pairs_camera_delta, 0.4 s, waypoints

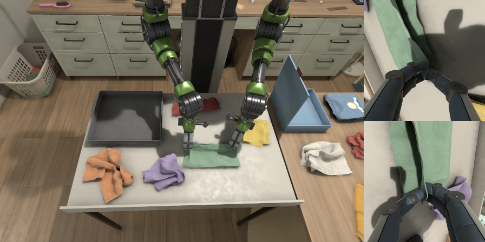R 25 112 929, -4 92 39, 0 39 -92, 0, tips 0 -7 146, 12 4 147, -12 6 149. L 234 108 941, -30 86 43, 40 -29 87, 0, tips 0 6 146, 12 -3 148, -12 -4 147. Base. Camera 868, 3 -55 -83

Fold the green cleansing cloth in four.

R: position x=+0 y=-3 z=+2 rotation rx=+0.4 ry=+0.0 rz=+0.0 thumb thumb_x=+0 thumb_y=+9 thumb_z=-5 index index_x=+0 index_y=-5 index_z=-3 middle middle_x=+0 middle_y=-9 middle_z=-5 | L: position x=+2 y=-3 z=+2 rotation rx=+0.4 ry=+0.2 rz=-0.1 thumb thumb_x=+0 thumb_y=-8 thumb_z=-5 index index_x=+0 index_y=+6 index_z=-4 middle middle_x=+0 middle_y=+5 middle_z=-4 | base forward=-1 left=+0 turn_left=+0.0
